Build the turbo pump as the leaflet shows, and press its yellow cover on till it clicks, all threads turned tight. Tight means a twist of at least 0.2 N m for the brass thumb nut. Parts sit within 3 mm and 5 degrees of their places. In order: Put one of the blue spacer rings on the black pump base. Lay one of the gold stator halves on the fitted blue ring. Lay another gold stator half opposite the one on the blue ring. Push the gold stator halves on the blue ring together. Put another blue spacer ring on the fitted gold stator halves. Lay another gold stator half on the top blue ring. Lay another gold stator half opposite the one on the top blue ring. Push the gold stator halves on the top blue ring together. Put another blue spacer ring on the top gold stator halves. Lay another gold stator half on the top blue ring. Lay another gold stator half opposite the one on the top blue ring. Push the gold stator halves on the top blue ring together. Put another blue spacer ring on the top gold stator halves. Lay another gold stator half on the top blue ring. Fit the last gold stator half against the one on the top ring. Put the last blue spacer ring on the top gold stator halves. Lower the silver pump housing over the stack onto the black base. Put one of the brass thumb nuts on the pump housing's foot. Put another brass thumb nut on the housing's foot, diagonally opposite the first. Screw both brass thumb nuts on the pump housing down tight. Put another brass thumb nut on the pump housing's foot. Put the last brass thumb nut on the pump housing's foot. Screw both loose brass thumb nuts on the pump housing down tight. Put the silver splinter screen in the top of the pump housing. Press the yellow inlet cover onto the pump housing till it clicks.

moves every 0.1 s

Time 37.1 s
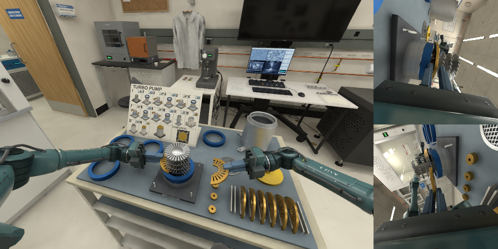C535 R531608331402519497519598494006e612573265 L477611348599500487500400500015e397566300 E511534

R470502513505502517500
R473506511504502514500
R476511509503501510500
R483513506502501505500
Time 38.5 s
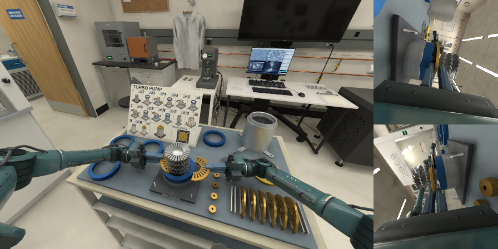C535 R518614337400500500500600500006e596587271 L477612348599499487499400500013e398568300 E511534

L503509499
L502508499
L498505500
L493503502
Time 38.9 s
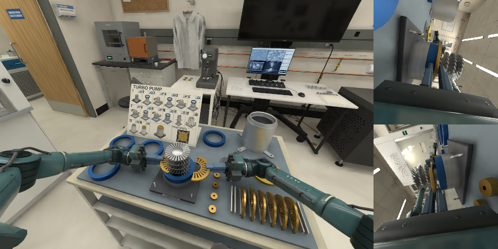C535 R518614337400500500500600500006e596587271 L477615348599499486499400501015e399569301 E511534

L489500504
L489499503
L494496501
L500493500
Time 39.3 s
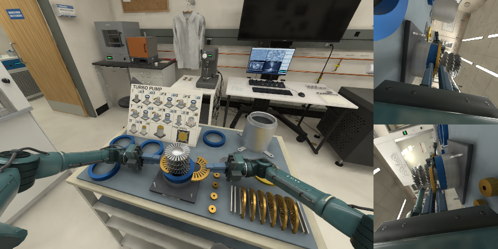C535 R518614337400500500500600500006e596587271 L473614349599499486499400501015e398569300 E511534

L503491499
L503491499
L504494499e499494502
L506498498
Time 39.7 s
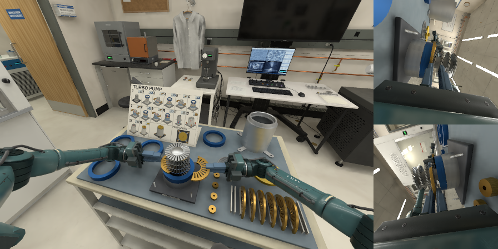C535 R518614337400500500500600500006e596587271 L474611348599499486499400501015e397567300 E511534

L509500498
L510501497
L510501497
L509500497
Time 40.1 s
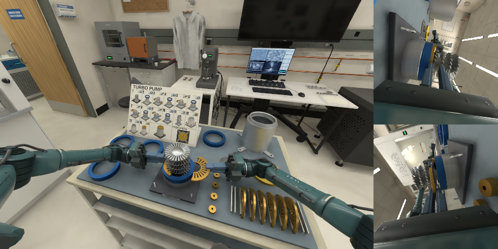C535 R518614337400500500500600500006e596587271 L478611347599499486499400501014e397567300 E511534

L509500498
L511500497
R501500500500500501500 L511500496
L510500496
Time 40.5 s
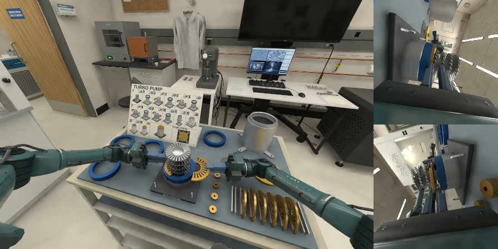C535 R518614337400500500500600500006e596587271 L479611347599500487500400500014e397567300 E511534

L507500497
L503500498
L500500499
L497500500
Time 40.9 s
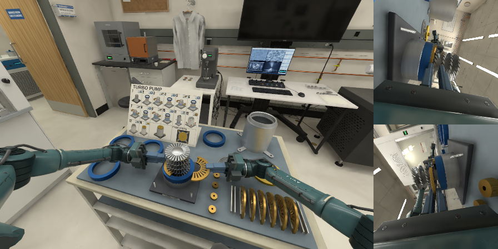C535 R518614337400499500499600500006e595587271 L478611347599500486500400500014e397567300 E511534

L497500501
hold
hold
hold
hold
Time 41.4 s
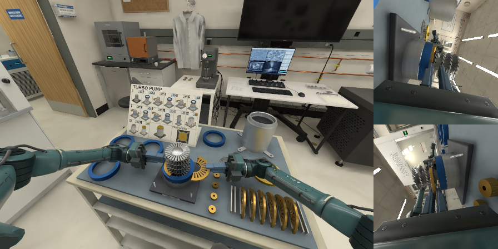C535 R518614337400499500499600500006e595587271 L477611348599499486499400501015e397567300 E511534

hold
R496502500 L492498501502500501517
R492504501500501500500 L485497502504500502500
R488504502 L480498501509500506500
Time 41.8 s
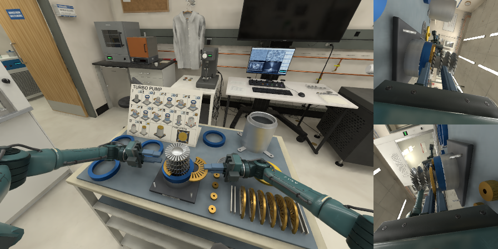C535 R515616337400500501500600500006e594588271 L473610348599503486502400496031e396566299 E511534

R485503504 L479498498513501508500
R483501505 L477498496515501510500
R484500505 L478499496515502510500
R489501503 L478499497515503510500
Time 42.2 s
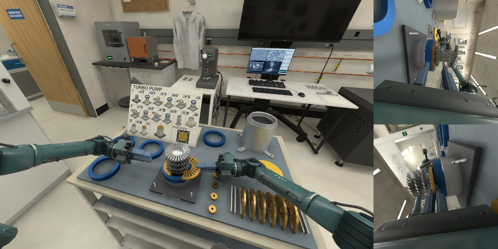C535 R509616339400500501500600500006e589589274 L463610347597520487516405473032e388559295 E511534

R494502501500500499510 L478499497515503510500
R498501500500500499509 L478498496515504510500
L477498496515505510500e489485490
L477499497515505510500
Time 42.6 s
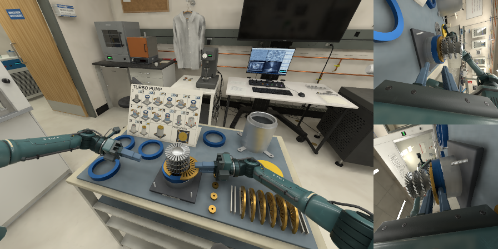C535 R508617339400500501500600500015e589589274 L453609345592537488527417451032e383553290 E511534

R502500501 L478500497514505510500
R509500500 L477501497514506510500
R515500500 L477502497514507510500
R514499500 L479504496513507510500
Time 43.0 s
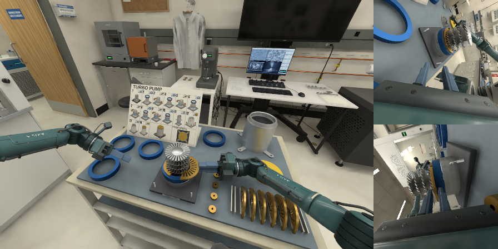C535 R512617339400500501500600500015e590588274 L443610344584554490533435431032e379549285 E511534

R510497498 L478505497513507511500
R503492487 L477507497512508511500
R497488478 L478508497512509510500
R494492484 L478510496512509510500
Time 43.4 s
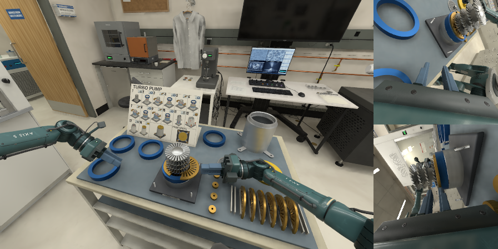C535 R513613334400500501500600500015e597588269 L433613343573568492532456416032e376547280 E511534

R492498496 L479510497511509511500
R490500502 L478511498511510511500
R489500503 L478511498511511511500
R489500503 L477511497510511511500
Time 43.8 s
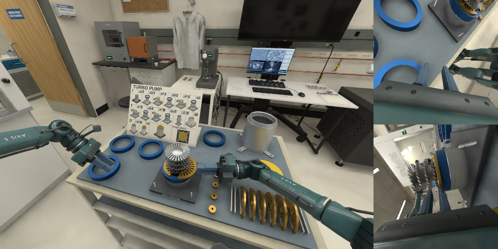C535 R508613334400500501500600500015e595588270 L423618341559580494523476406032e374547277 E511534

R489500503 L478511497509511511500
R491500503 L478511497509511511500
R492500503 L477511497509512511500
L477510497508512511500
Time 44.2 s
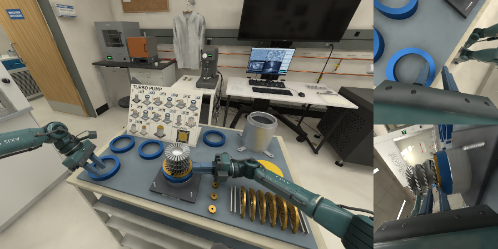C535 R505613335400500501500600500015e592588272 L413623340545590497508493401032e373546274 E511534

L479510497507511511500
R503500499 L485507498505508508500
R506499498 L490505498503505505500
R508499498 L495502499501503503500
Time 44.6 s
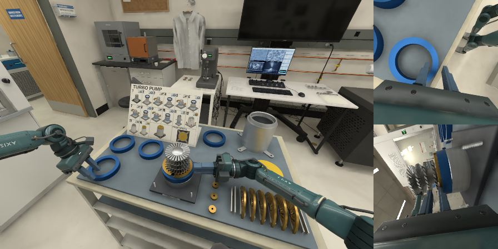C535 R506612335400501501501600500015e594588271 L407625339535594499498500400032e372546272 E511534

R508499498
hold
hold
hold
hold
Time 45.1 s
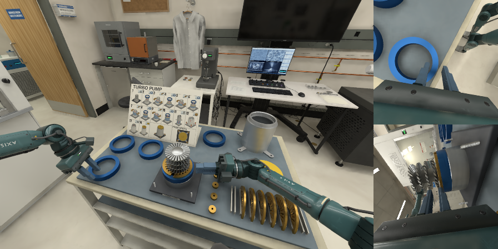C535 R508612334400500501500600500015e595588270 L407625339534594499497500400032e372546272 E511534

L504500501499498498483
L509499501497495495500
L515497502495491492500
L520496503493489490500
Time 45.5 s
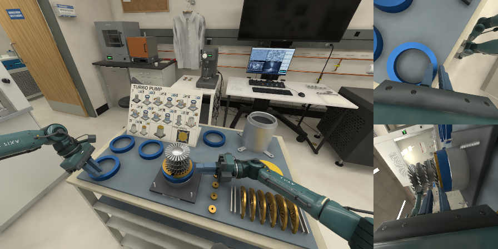C535 R508612334400500501500600500015e595588270 L412624340542591497507494400015e373546273 E511534

L522496503492488489500
L523495503492488489500e503500508
L522495503491488489500e504499509
L522495503490488488500
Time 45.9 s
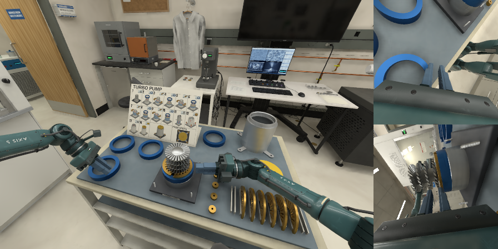C535 R508612334400500501500600500015e595588270 L422622341558581494523478405015e374547277 E511534

L522495503490489488500
L522495503489489489500
L522495503489490489500
L522495503489490489500
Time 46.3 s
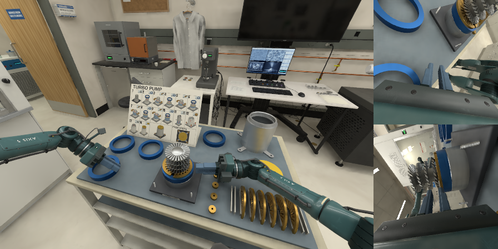C535 R508612334400500501500600500015e595588270 L432620343572569492532457415015e376549281 E511534

L522495503488491489500
L522494503487492489500
L522494502487492489500
L521494503487492490500
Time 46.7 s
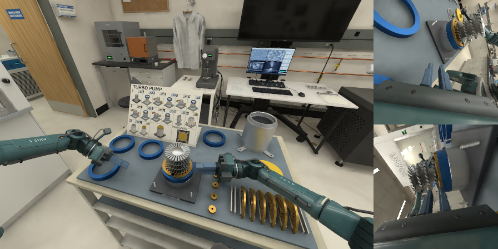C535 R508612334400500501500600500015e595588270 L442618344583555490533436430015e379551285 E511534

L521494503486493490500
L522494503486493489500
L521495503486494489500
L521494503486495490500e509506510
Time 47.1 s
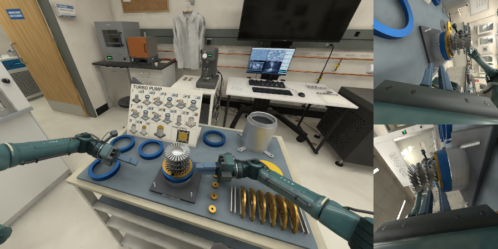C535 R508612334400500501500600500015e595588270 L451615345592538488527418450015e383555289 E511534

L521494503485495490500e510506511
L521494503485496490500
L521494503485496490500
L521494503485497490500
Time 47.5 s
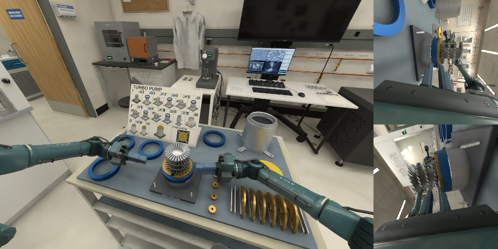C535 R508612334400500501500600500015e595588270 L460612346597521487517405472015e387558294 E511534

L520494503485498490500
L520494503484498490500
L520495502485499490500
L520497501488499492500
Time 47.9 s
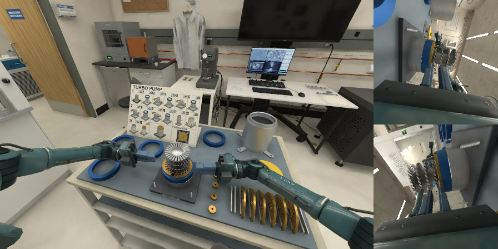C535 R508612334400500501500600500015e595588270 L469610347599503486502400495015e393564298 E511534

L518501499493499495500
L515504498497500498500
L508504498
hold
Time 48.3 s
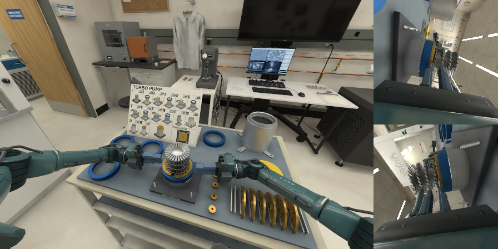C535 R508612334400500501500600500015e595588270 L474611347599499486499400500015e395567299 E511534

hold
L500500500
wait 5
R497501501 L503499499
R494501502 L505498497
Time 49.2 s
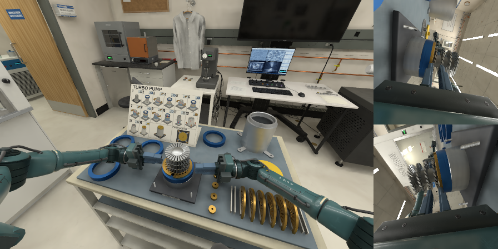C535 R507613334400500501500600500015e594588271 L475611346599500486500400500015e395567299 E511534

R493501502 L504499497
R493500502 L503499497
R495500501 L503500496
L503500496
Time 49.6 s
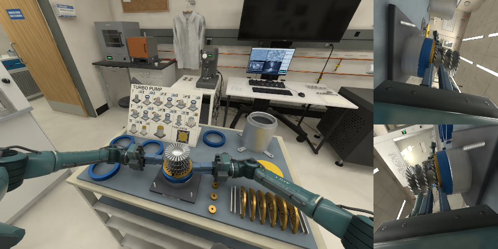C535 R505613335400500501500600500015e592589272 L477611345599500486500400500014e395566299 E511534

L502500497
L502500497e500498502
hold
hold
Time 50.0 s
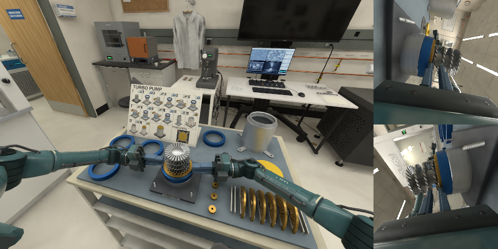C535 R505613335400500501500600500015e592589272 L477611344599500486500400500015e394565299 E511534

hold
R500500500
R503500500 L497500501
R506500499 L493499502
R508500498 L491499502
R507499497e507497498 L492499501
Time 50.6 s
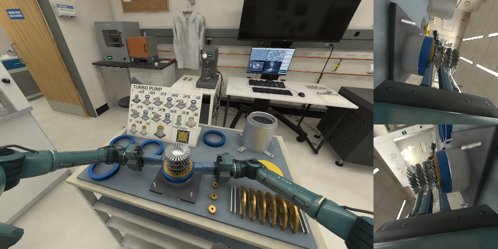C535 R507613335400500501500600500015e594588271 L475610344599500486500400500015e394565298 E511534

R504499498e505497499
Re501499500
hold
hold
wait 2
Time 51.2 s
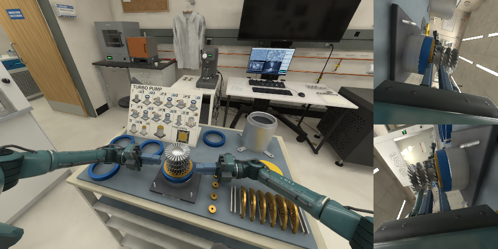C535 R508612334400500501500600500015e595588270 L474610344599500486500400500015e393565298 E511534

Re496509495
Re493515491
Re492515491
Re491514492
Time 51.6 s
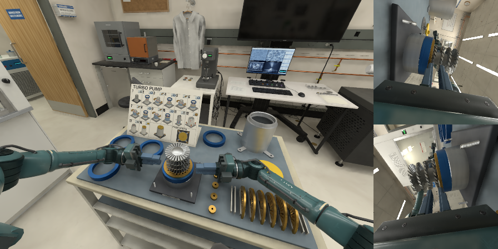C535 R508612334400500501500600500015e593593268 L474610344599500486500400500015e393565298 E511534

R500500500500500501535e490514492 L499500501500500500517
R506497497501500499500e500508491 L494499501501500501500
R512493492502500496500 L486498502503500502500
R515485485506500488500 L477497501511501507500
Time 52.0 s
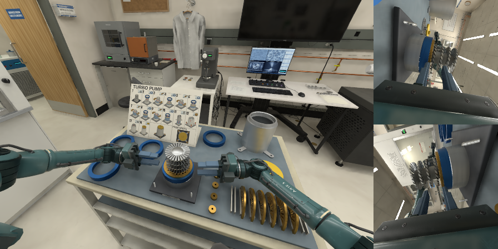C535 R510611332400503501503600501038e593596264 L471610345599501486501400498032e392564297 E511534

R514477476511500479500 L469497498521502513500
R503477474514500476500 L465497496526503516500
R490484476515500476500 L463498496526504517500
R475495481514500478500 L464500496525506517500
